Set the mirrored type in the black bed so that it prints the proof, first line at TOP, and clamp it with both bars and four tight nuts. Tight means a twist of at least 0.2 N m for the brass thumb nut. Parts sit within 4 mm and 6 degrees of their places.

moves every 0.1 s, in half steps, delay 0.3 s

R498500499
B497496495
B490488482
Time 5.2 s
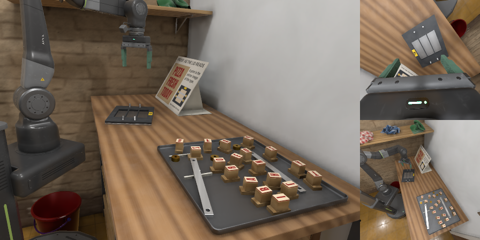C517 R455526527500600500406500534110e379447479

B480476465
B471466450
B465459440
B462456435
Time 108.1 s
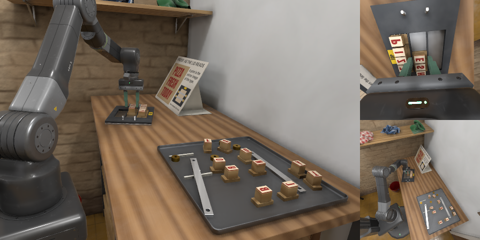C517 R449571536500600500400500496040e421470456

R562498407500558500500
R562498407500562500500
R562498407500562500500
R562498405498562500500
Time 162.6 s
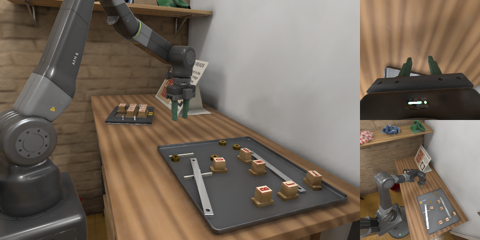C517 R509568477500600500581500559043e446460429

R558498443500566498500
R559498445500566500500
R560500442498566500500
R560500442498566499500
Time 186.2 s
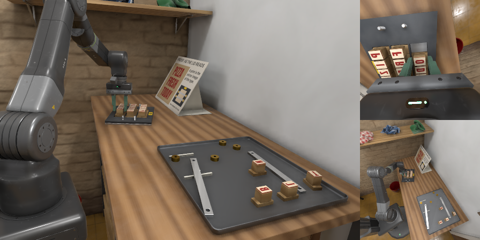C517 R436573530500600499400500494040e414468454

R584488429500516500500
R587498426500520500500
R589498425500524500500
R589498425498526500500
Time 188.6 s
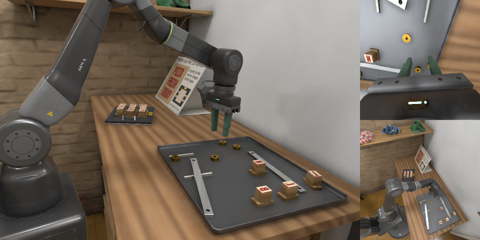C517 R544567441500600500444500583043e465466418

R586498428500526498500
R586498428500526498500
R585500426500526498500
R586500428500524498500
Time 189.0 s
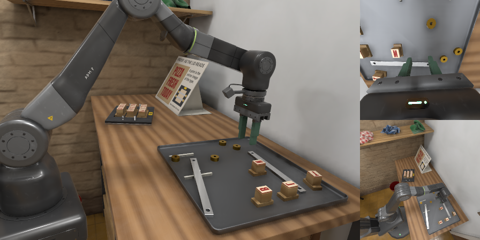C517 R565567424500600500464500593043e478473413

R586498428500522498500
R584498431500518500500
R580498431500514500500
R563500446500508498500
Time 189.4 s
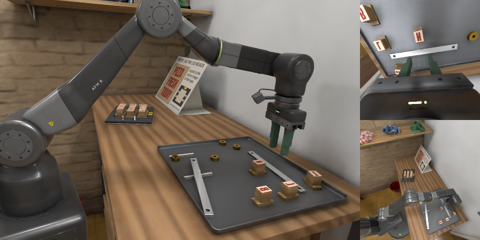C517 R584567409500600500481500598043e492486407

R544498461500504498500
R522496480
R506498492
hold
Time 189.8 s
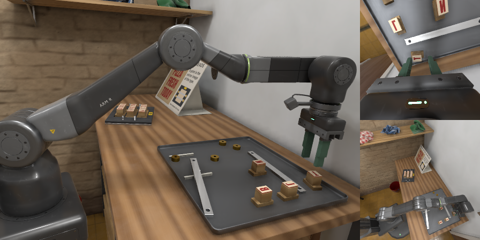C517 R596567399500600500486500599043e504501402

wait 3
R497498503
R495498505
hold
R496496501
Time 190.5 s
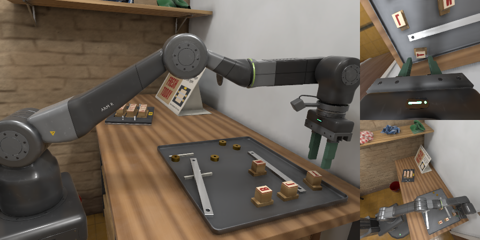C517 R597567398500600500486500599043e505503402

hold
hold
R498512500
R496530501
R496542499
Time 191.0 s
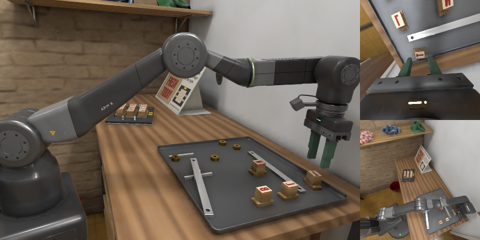C517 R597567398500600500486500599043e505502402

R496542499
R498536500
R498528500
R496516501
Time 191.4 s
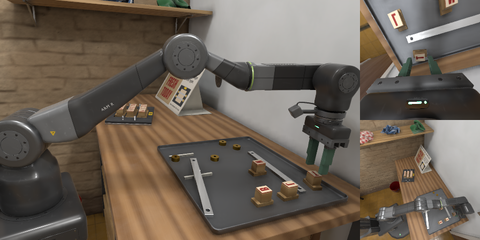C517 R597574398500600500486500599043e505504402

hold
hold
R498498500500500500460
R498498500500500500460
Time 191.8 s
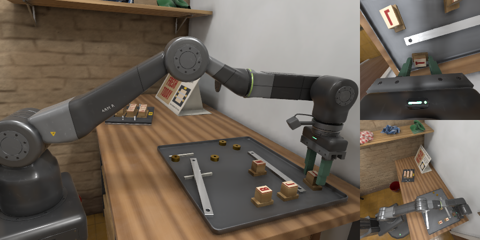C517 R597579398500600500486500599043e506505402

R498498500500500500460
hold
R496498501500500500465
hold
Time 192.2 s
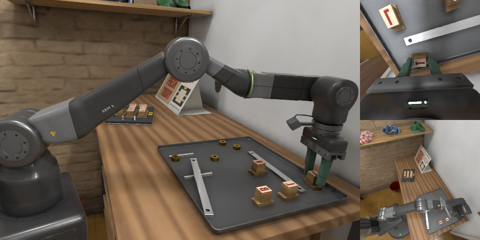C517 R597579398500600500486500599035e506505402

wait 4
R498472500
R495446503
R479430515
R458432531500498498500
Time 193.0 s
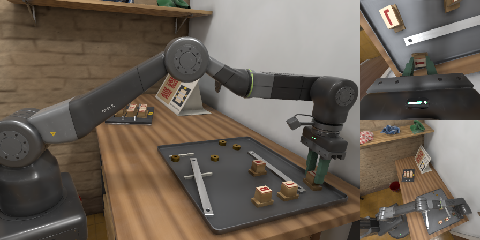C517 R597578398499600500486500599029e506504402

R434454549500492498500
R416480563500486500500
R410496569500480500500
R410498569500478500500
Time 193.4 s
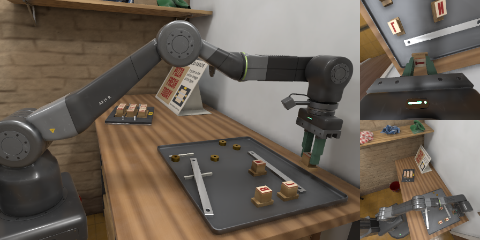C517 R589565404501600500484500599029e497491404

R410498569500476500500
R410498569500474500500
R410496569500474498500
R412496568500474498500
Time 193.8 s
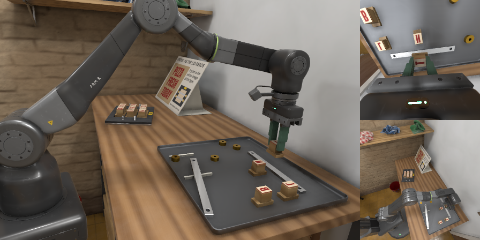C517 R571565419501600500468501595029e482476410

R412498568500474500500
R412500568500474500500
R412498568500474498500
R409498567500474498500
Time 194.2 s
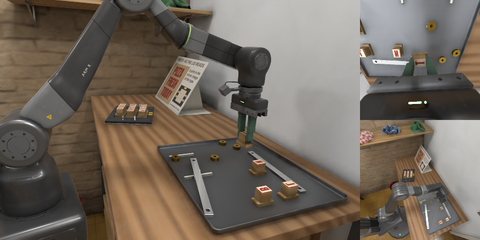C517 R549565435502600500448502586029e469467415

R409498567500474500500
R412498568500474500500
R411498568500474500500
R412498568500474500500
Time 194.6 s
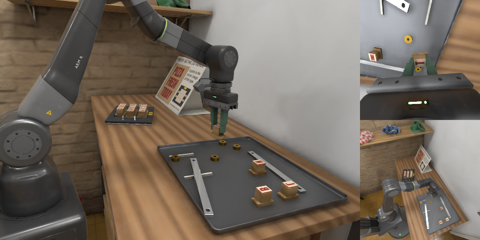C517 R533565448504600499435503576029e456461419

R411498567500474500500
R411500567500474498500
R411500567500474498500
R411498567500472500500
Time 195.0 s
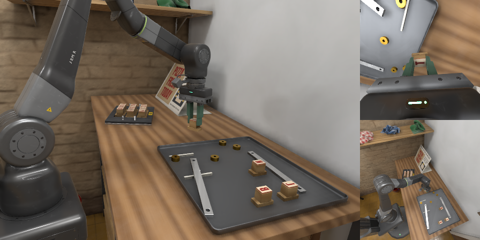C517 R512565465505600500420504560029e445457422

R411498567500472500500
R411498567500474500500
R411498567500474500500
R413498566500474498500
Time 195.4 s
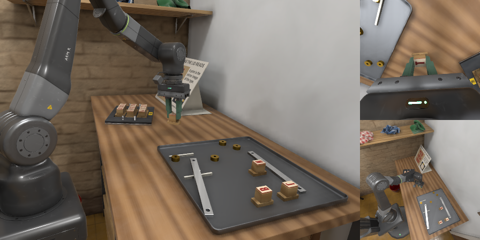C517 R493565479506600500410506542029e435455425

R413500566500474498500
R413500566498474500500
R413498566498474500500
R413498566500474500500
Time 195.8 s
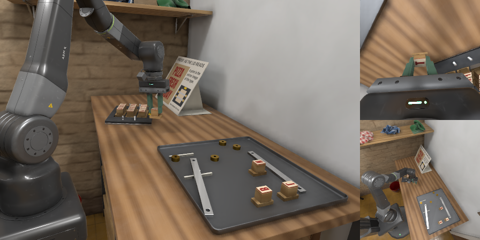C517 R474565494508600500403507524029e428455429

R411500567500474498500
R411500567500476498500
R413498566500480500500
R417502565500484500500
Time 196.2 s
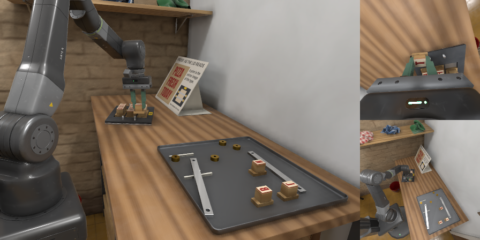C517 R458565507509600500401509507029e421457435

R425520557500490500500
R437538546
R465546525500498502500
R487542507
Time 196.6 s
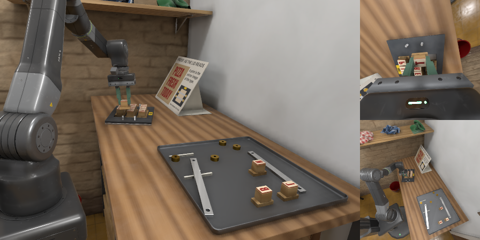C517 R440567521510600500401510495029e414461444

R500524498
hold
hold
hold
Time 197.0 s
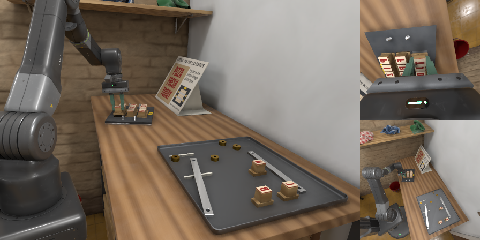C517 R435575524509600500401509494029e412465450

R501500498
hold
R503502497
R503504495
R503506495
R500506498
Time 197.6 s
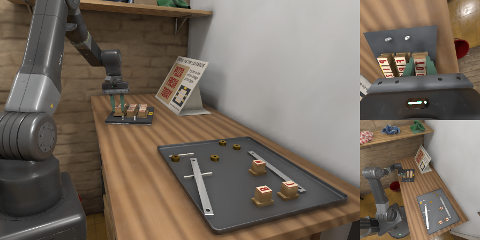C517 R435575524509600500401509494029e412465450

R498502499
R495502497499500502500
R497506497498500509500
R500508498499500513500
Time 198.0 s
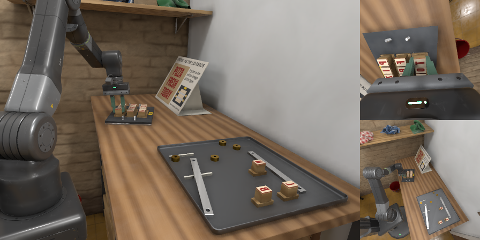C517 R436577524509600500401509494029e412465450

R500508498501500512500
R500506498500500508500
R500502498
hold
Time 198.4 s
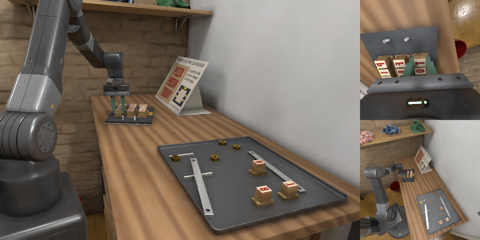C517 R436578524502600499400502494029e414466451

hold
R500498498
hold
hold
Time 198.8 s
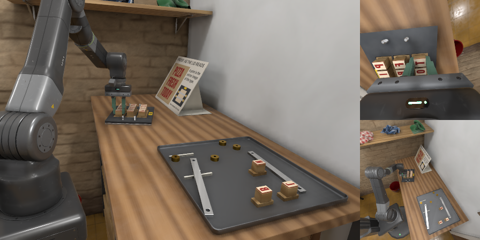C517 R436579524500600499400500494029e415466452

hold
R500498498500500500511
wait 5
R499490496
R499468496
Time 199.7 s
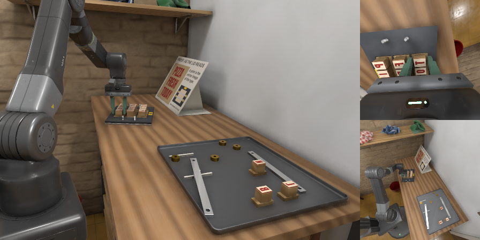C517 R436578524500600499400500494040e415466452

R507452488502500500494
R526448463
R545458438
R557476421
R562494413
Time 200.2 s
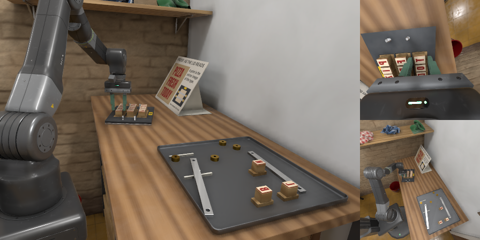C517 R438570521501600500400501494040e415462446

R563500409498498500500
R564498408
R564498408
R565498410
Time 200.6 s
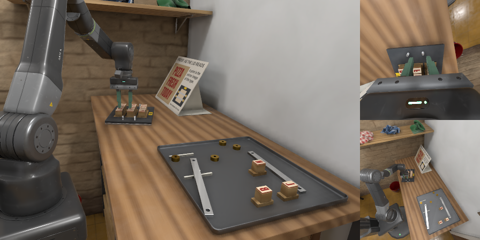C517 R449568506500600500400500494034e420456434

R565498410
R564498408500498500500
R565498410
R565498410
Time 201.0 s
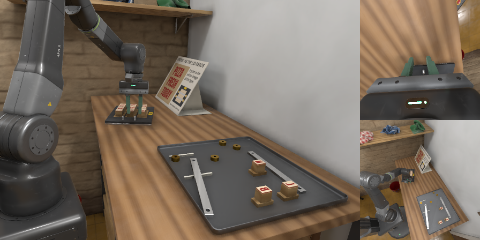C517 R465568484500600499400500493034e424453423

R563498411
R563498411
R565498410
R565500410500498498500
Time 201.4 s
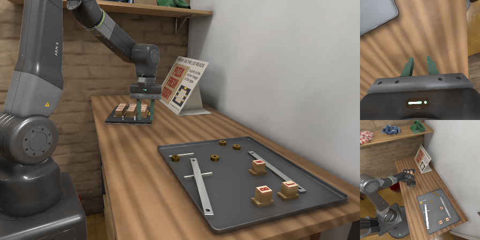C517 R477567468499600500400499492034e427451415

R565500410
R565498410
R565498410
R565500412
